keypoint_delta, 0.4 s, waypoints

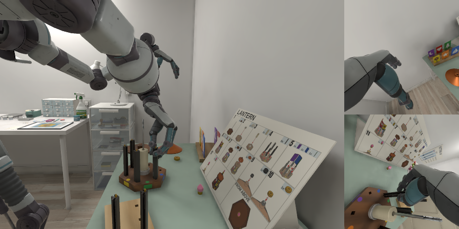R -50 243 611, -27 89 -36, 81 0 -59, 4, tips 21 45 153, 33 70 154, 9 69 154. L -43 -28 1228, 0 100 0, -100 0 -7, 119, tips 21 14 152, 30 -130 154, 6 -130 154. Base. Camera 371, 0 18 98, 100 -2 0

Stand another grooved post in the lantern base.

R501504501494500503504500496t500496500i500503500m500503500 L500500500 B500500500
